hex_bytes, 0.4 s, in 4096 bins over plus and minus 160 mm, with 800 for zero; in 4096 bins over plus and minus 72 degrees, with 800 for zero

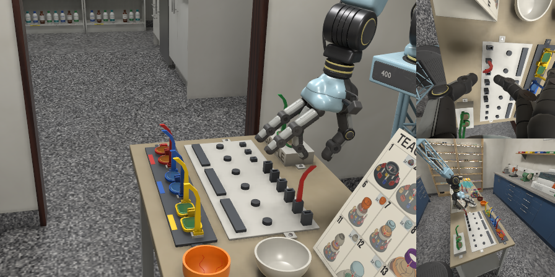R 254 478 1014, -14 99 -3, -96 -14 -24, 34, tips 0 -30 176, 30 125 157, 0 28 178, -30 124 157. Base. Camera 630, 1 41 91, 100 -3 0

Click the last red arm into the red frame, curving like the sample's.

81A896A81800800800D2E8008387FF8008008008007CC801800800800800800800
